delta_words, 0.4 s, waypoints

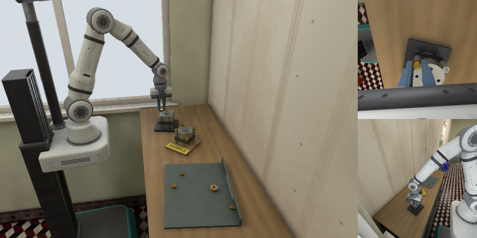R -99 638 1299, 0 100 0, 97 0 24, 15. Camera 735, 0 48 88, 100 1 0

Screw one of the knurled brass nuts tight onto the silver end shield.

R right 0 cw 1 open 12
